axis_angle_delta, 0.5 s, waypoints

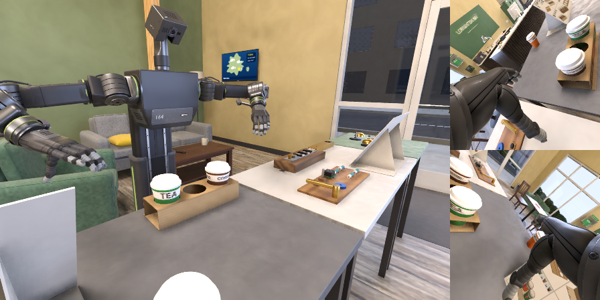R 445 -420 202, 20 16 -96, 74 62 26, 81, tips 13 -31 89, 18 110 90, 3 110 91, -11 111 88, -26 105 70. L 426 189 217, 11 -10 -99, -74 66 -14, 81, tips 13 22 97, 18 -101 97, 3 -101 98, -10 -101 95, -23 -98 78. Base. Camera 996 -487 387, -72 65 -26, 67 74 0

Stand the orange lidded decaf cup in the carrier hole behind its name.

right position: 0.1 -0.2 -0.1; rotation: 0.37 0.04 -0.93 0.2; thumb: 0.0 0.0 0.0; index: 0.0 0.0 0.0; middle: 0.0 0.0 0.0; ring: 0.0 0.0 0.0; little: 0.0 0.0 0.0
left position: 0.1 -0.2 0.0; rotation: 0.98 0.17 -0.05 0.1; thumb: 0.0 -0.1 0.0; middle: 0.0 0.0 0.0; ring: 0.0 0.0 0.0; little: 0.0 0.0 0.0
base: 1.3 -9.6 9.5
